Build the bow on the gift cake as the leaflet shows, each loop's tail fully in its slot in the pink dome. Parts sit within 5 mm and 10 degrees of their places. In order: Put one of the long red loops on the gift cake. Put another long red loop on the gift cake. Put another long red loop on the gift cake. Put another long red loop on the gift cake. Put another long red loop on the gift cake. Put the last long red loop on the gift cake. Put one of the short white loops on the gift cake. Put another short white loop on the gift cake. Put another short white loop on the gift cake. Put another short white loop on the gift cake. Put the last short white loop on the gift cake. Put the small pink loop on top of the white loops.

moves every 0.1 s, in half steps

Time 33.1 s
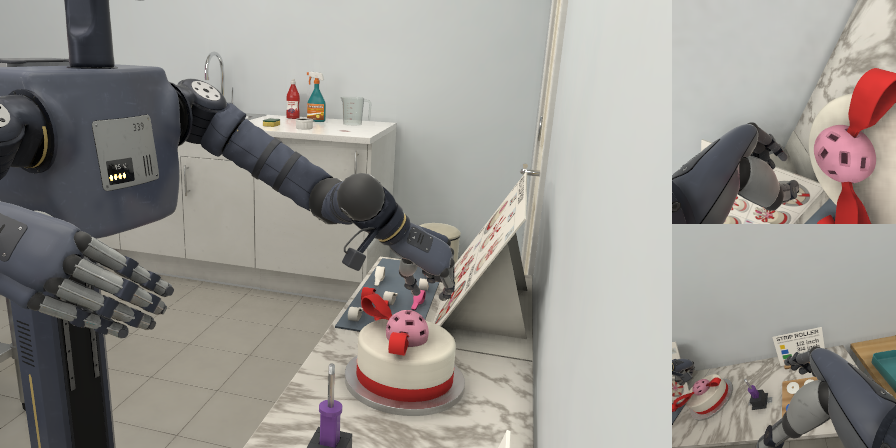C517 R448557387544564563582500443096t515488623i521606624m504606625r487607622l472604602e330529393 L542603492517584551407497536018t515476624i515430626m507457574r490460566l478461559e499580553

L500540605509500496500
L494546603512500495500
L487550600514498493500
L483554590516496492500e480506577
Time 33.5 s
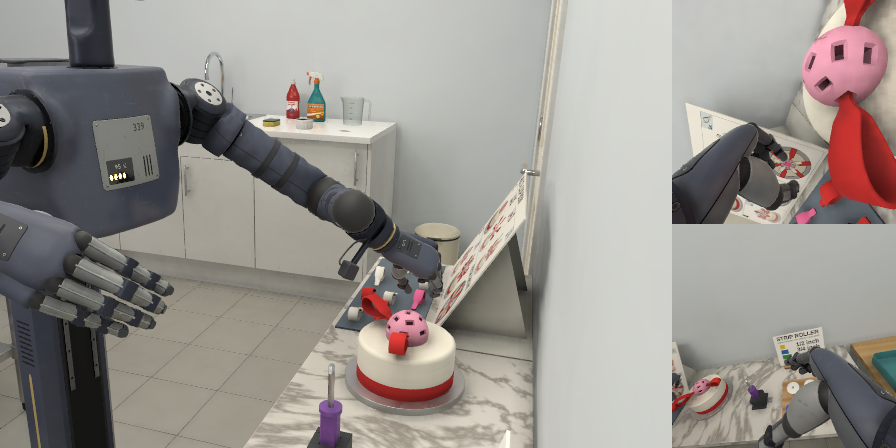C517 R448557387544564563582500443096t515488623i521606624m504606625r487607622l472604602e330529393 L541612514521579557407498536018t515476624i515430626m507457574r490460566l478461559e496584574

L482558576516498492500
L487554556514498493500
L492546533512498495500
L496530516
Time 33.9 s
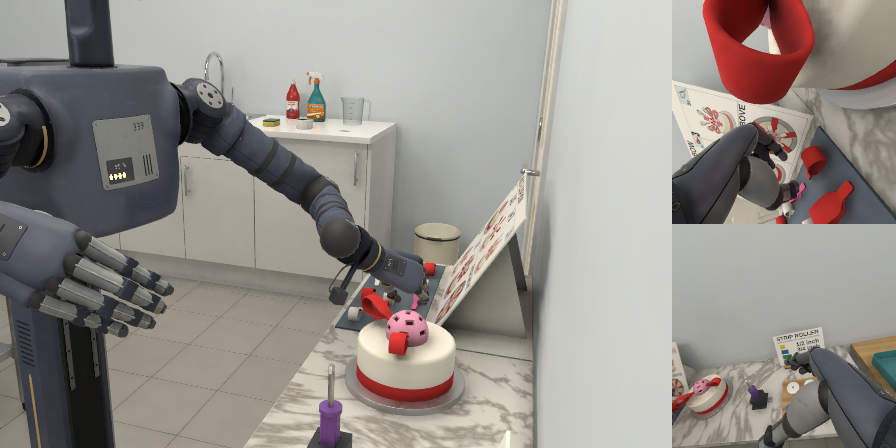C517 R448557387544564563582500443096t515488623i521606624m504606625r487607622l472604602e330529393 L538623527524572566406500534018t515476624i515430626m507457574r490460566l478461559e492585583

L497514503
hold
L500500500
hold
L500510500
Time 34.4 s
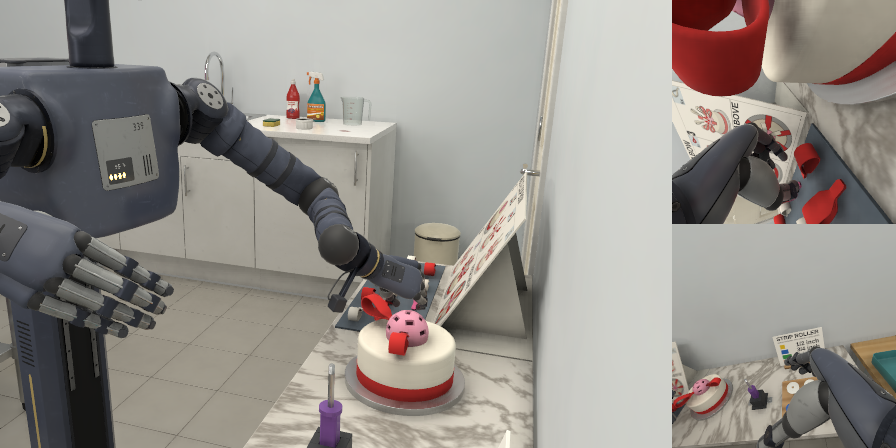C517 R448557387544564563582500443096t515488623i521606624m504606625r487607622l472604602e330529393 L538625527524571566406500534018t515476624i515430626m507457574r490460566l478461559e491586583

L500526498
L500534498
L500530500
L500520500
